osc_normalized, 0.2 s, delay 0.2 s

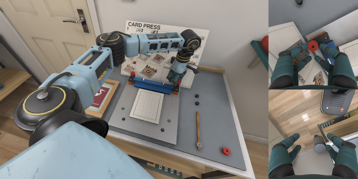R 336 -325 152, 0 0 -100, -13 99 1, 70, tips 19 -43 131, 19 43 131, -19 43 131, -19 -43 131. L 571 238 75, 0 0 -100, -100 -5 0, 28, tips 19 22 130, 19 -22 131, -19 -12 129, -19 12 129. Base. Head 47 50. Camera 106 56 535, 44 47 -77, 73 -68 0

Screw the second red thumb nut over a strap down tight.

[0.000, 0.000, 0.000, 0.000, 0.000, 0.000, -0.25, 0.000, 0.000, 0.000, 0.000, 0.000, 0.000, 0.000, 0.000, 0.000, 0.000, 0.000, 0.000, -0.012, -0.014, -0.002, -0.006, -0.012, 0.245, 0.41, 0.000, 0.000, 0.000, 0.000, 0.000, 0.000, 0.000, -0.008, 0.003, 0.000, 0.008, 0.003, 0.000, 0.000, 0.000, 0.000, 0.000]
